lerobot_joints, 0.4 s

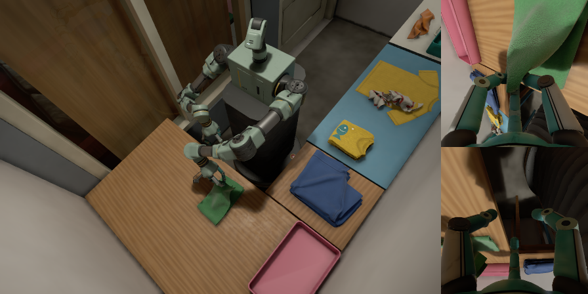R joints 43 28 -52 131 115 -138 -12, 354 -70 859, 3 26 -96, -82 55 13, 67, tips 0 -42 147, 36 21 147, -36 21 147. L joints 98 4 -121 78 -133 124 -33, 536 148 913, 3 64 -77, 50 -67 -55, 3, tips 0 10 147, 5 -10 143, -7 -3 147. Torso joints 359. Base. Camera 736 606 2204, -24 -41 -88, -67 73 -16
{"right_j1.pos": 42.6, "right_j2.pos": 27.7, "right_j3.pos": -51.9, "right_j4.pos": 131.5, "right_j5.pos": 115.1, "right_j6.pos": -137.5, "right_j7.pos": -11.8, "right_grip.pos": 47, "right_thumb_x.pos": 0.0, "right_thumb_y.pos": -41.6, "right_thumb_z.pos": 146.5, "right_index_x.pos": 36.2, "right_index_y.pos": 21.1, "right_index_z.pos": 147.0, "right_middle_x.pos": -35.9, "right_middle_y.pos": 20.8, "right_middle_z.pos": 147.1, "left_j1.pos": 97.8, "left_j2.pos": 4.3, "left_j3.pos": -120.9, "left_j4.pos": 78.4, "left_j5.pos": -133.4, "left_j6.pos": 123.6, "left_j7.pos": -32.8, "left_grip.pos": 2, "left_thumb_x.pos": 0.0, "left_thumb_y.pos": 10.2, "left_thumb_z.pos": 146.9, "left_index_x.pos": 5.0, "left_index_y.pos": -9.5, "left_index_z.pos": 143.0, "left_middle_x.pos": -7.1, "left_middle_y.pos": -3.1, "left_middle_z.pos": 146.8, "t1.pos": 359.3, "forward.pos": 0.0, "left.pos": 0.0, "turn_left.pos": 0.0}

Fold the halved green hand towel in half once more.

{"right_j1.pos": 42.7, "right_j2.pos": 27.7, "right_j3.pos": -52.0, "right_j4.pos": 131.5, "right_j5.pos": 115.2, "right_j6.pos": -137.5, "right_j7.pos": -11.8, "right_grip.pos": 47, "right_thumb_x.pos": 0.0, "right_thumb_y.pos": -41.8, "right_thumb_z.pos": 146.8, "right_index_x.pos": 36.1, "right_index_y.pos": 21.2, "right_index_z.pos": 147.1, "right_middle_x.pos": -35.8, "right_middle_y.pos": 20.6, "right_middle_z.pos": 147.1, "left_j1.pos": 99.3, "left_j2.pos": 7.2, "left_j3.pos": -116.8, "left_j4.pos": 79.8, "left_j5.pos": -134.0, "left_j6.pos": 119.8, "left_j7.pos": -31.6, "left_grip.pos": 21, "left_thumb_x.pos": 0.0, "left_thumb_y.pos": -17.9, "left_thumb_z.pos": 127.9, "left_index_x.pos": -16.7, "left_index_y.pos": 9.8, "left_index_z.pos": 122.1, "left_middle_x.pos": 26.1, "left_middle_y.pos": 15.0, "left_middle_z.pos": 116.0, "t1.pos": 359.4, "forward.pos": -0.2, "left.pos": 0.0, "turn_left.pos": 0.0}
